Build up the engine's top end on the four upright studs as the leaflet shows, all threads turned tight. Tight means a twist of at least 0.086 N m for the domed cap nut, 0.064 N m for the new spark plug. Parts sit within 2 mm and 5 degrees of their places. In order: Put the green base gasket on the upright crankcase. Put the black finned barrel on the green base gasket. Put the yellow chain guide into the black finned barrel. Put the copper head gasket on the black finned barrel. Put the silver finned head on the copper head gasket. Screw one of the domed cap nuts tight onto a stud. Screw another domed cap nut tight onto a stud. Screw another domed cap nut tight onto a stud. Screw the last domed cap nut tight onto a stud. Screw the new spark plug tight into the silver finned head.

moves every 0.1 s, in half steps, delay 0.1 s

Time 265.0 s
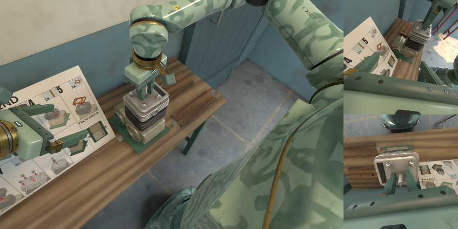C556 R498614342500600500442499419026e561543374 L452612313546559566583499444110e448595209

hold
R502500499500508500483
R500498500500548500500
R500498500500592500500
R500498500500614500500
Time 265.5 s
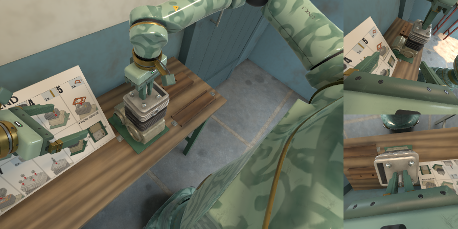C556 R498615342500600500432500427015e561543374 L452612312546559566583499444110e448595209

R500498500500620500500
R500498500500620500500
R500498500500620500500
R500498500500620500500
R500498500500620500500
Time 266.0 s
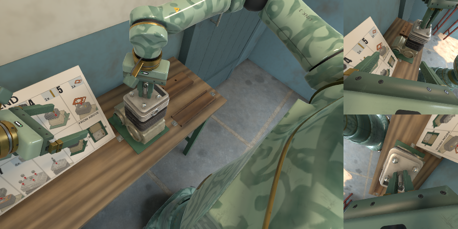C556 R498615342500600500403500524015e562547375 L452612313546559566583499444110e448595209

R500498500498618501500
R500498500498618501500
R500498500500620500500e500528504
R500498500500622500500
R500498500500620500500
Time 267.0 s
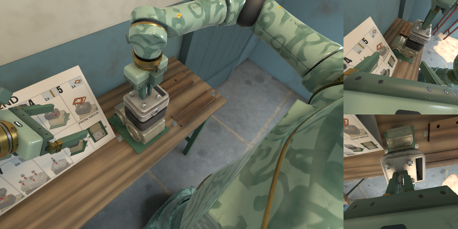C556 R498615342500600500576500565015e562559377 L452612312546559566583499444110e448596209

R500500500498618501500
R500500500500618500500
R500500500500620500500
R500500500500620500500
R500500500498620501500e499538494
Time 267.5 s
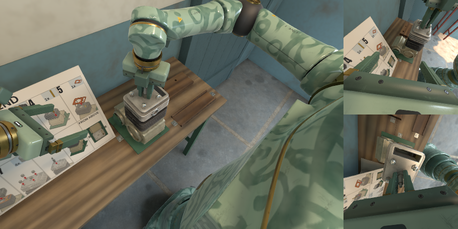C556 R498615342500600500593500464015e562566376 L452612312546559566583499444110e448596209

R500500500498612501500
R500500500500570500500
R500500500500526500500
hold
hold
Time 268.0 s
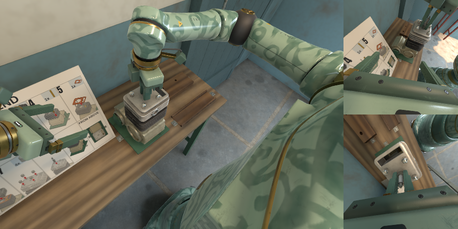C556 R498615342500600500543500410015e562572375 L452612312546559566583499444110e448595209

R500498500500450500511
R500498500500402500500
R502498499500380500500
R502500499500382500500
R502498499500380500500
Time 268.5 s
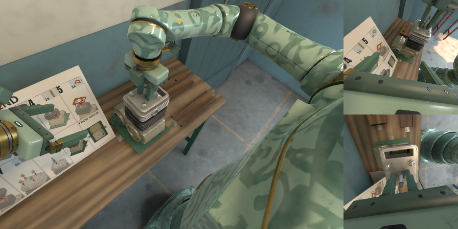C556 R498615342500600500584500446026e562567376 L452612313546559566583499444110e448595209

R500498500500380500500
R500498500501380502500
R502498499501380502500
R502498499500382500500e500480500
R502498499500382500500
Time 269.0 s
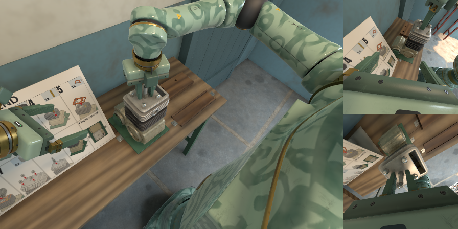C556 R498615342499600500587501550026e562559377 L452612313546559566583499444110e448595209

R500500500500380500500
R500498500500380500500
R502498499500380500500
R502500499500380500500
R502500499500380500500
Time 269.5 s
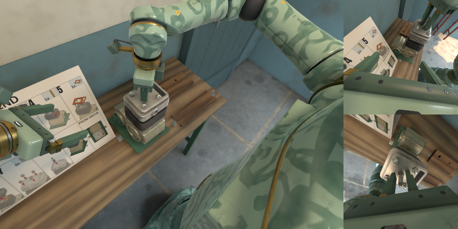C556 R498615342500600500497500600026e562553376 L452612312546559566583499444110e448595209

R500498500500380500500
R500498500500380500500
R500498500501380502500
R502498499500380500500
R502498499500380500500
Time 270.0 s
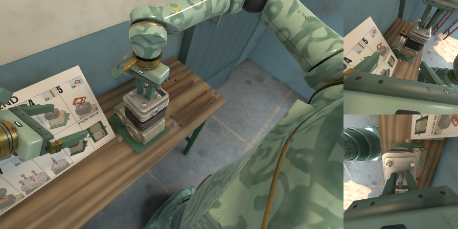C556 R498615342499600500410499543026e562547375 L452612312546559566583499444110e448595209

R500500500500380500500
R500500500500380500500
R502498499500380500500e502492499
R502498499500390500500
R502498499500430500500
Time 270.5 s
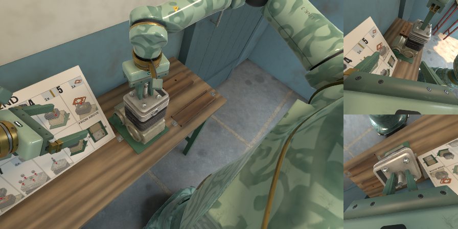C556 R498615342500600500420500440026e561543374 L452612312546559566583499444110e448595209

R500500500500472500500
hold
hold
R502498499500546500483
R502498499500590500500
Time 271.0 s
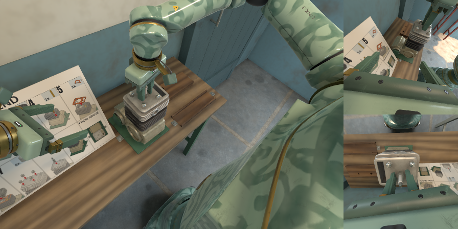C556 R498615342500600500443499418026e561543374 L452612313546559566583499444110e448595209

R502498499500610500500
R500498500500612500500
R500498500500610500500
R500498500498610501500
R500498500498612501500
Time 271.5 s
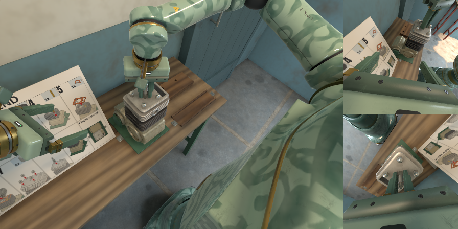C556 R498615342500600500400500495015e561545375 L452612313546559566583499444110e448595209

R500498500500612500500
R500498500500610500500
R500498500500610500500
R500498500500610500500
R500498500500606500500e503524505
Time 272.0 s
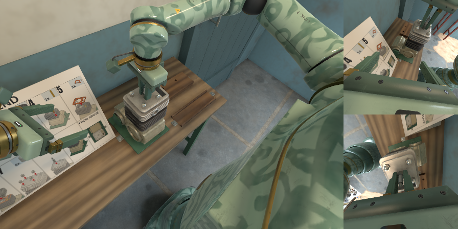C556 R498615342500600500443500582015e562550376 L452612312546559566583499444110e448595209

R500498500500590500500
R500498500500572500500
R500498500500562500500
R500498500500562500500
R500498500500560500500
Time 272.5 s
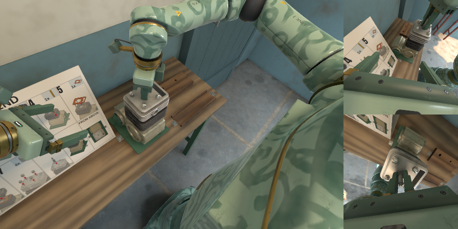C556 R498615342500600500517500599015e562554376 L452612312546559566583499444110e448595209

R500498500500560500500
R500498500500560500500
R500498500500560500500
R500498500500562500500
R500498500500560500500
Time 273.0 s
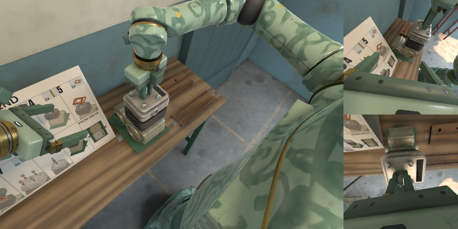C556 R498615342500600500566500575015e562557377 L452612312546559566583499444110e448595209

R500498500498560501500
R500498500498560501500
R500498500500560500500
R500498500500562500500
R500498500500562500500
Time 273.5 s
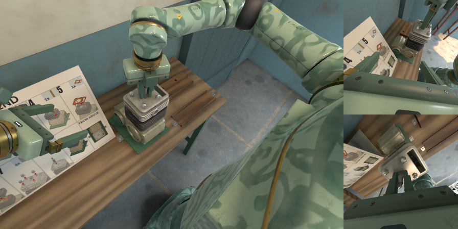C556 R498615342500600500596500529015e562561377 L452612312546559566583499444110e448595209

R500498500500558500500
R500498500500544500500
R502500499500482500500
hold
hold
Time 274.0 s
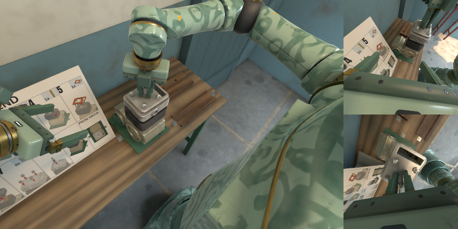C556 R498615342500600500600500498016e562562377 L452612313546559566583499444110e448595209

hold
hold
R502500499500500500510
R502500499500500500503
R500498500500500500503
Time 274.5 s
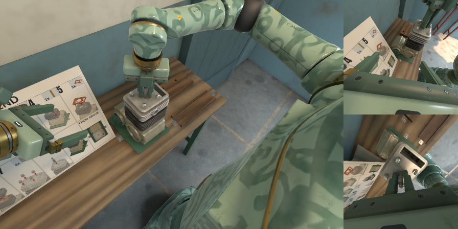C556 R498615342500600500600500505025e562562377 L452612313546559566583499444110e448595209

hold
hold
hold
R502492499
R502476499
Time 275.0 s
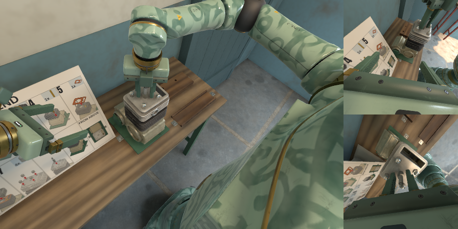C556 R498615342500600500600500505028e562562377 L452612313546559566583499444110e448595209

R500456504
R499440514503496501500
R499440533508490502500
R499454561515482502500
R503476587524472504500
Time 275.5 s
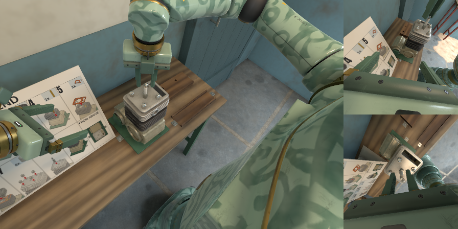C556 R498603345499600502600501509028e563554377 L452612312546559566583499444110e448595209

R506496608530464508500
R511510617534458510500
R517514614536454513500
R523512601535452516500
R529510588535454519500
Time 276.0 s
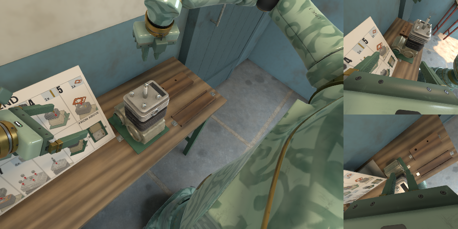C556 R500602372486596526591502541028e576548382 L452612313546559566583499444110e448595209

R532508577532454523500
R531508568529456525500
R531506563524458525500
R529506557522460524500
R529504553520464525500
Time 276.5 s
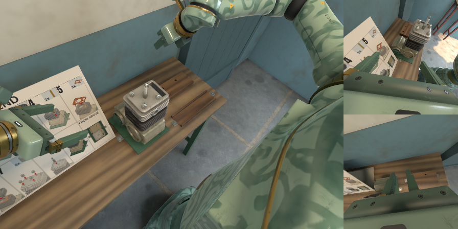C556 R508605393455580539567501574028e603555388 L452612313546559566583499444110e448595209

R526504547516466523500
R521504543512470521500
R515502537510474520500
R511502531508480516500
R508500521504488511500
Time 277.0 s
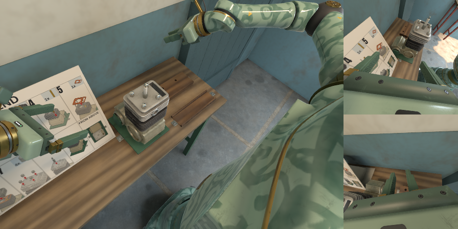C556 R514606405430563532542500591028e624563385 L452612313546559566583499444110e448595209

R504498511501494506500
hold
hold
hold
hold
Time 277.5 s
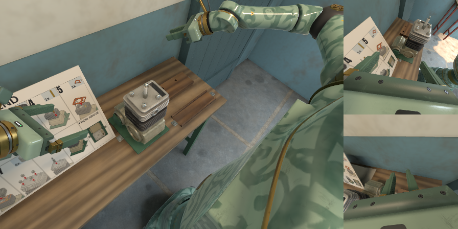C556 R515606409424559529536501593028e628563384 L452612313546559566583499444110e448595209

hold
R499500498
hold
hold
hold
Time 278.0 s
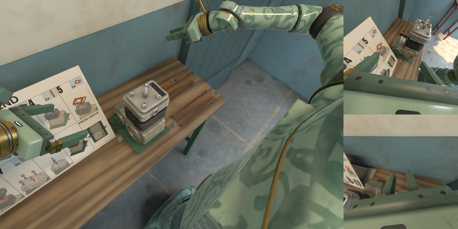C556 R515606408425559529536501593028e628564384 L452612313546559566583499444110e448595209

hold
hold
hold
hold
hold
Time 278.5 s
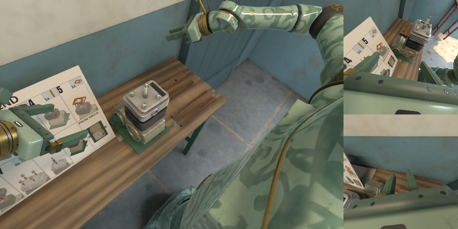C556 R515606408425559529536501593028e628564384 L452612313546559566583499444110e448595209

hold
hold
hold
hold
hold
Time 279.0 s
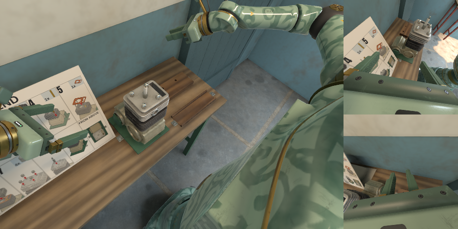C556 R515606408425559529536501593028e628564384 L452612313546559566583499444110e448595209

hold
hold
hold
hold
hold
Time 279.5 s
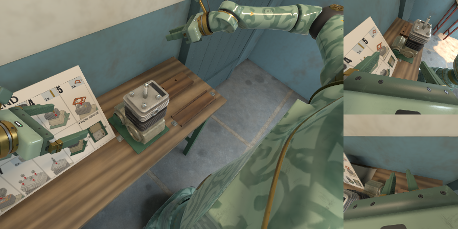C556 R515606408425559529536501593028e628564384 L452612313546559566583499444110e448595209

done
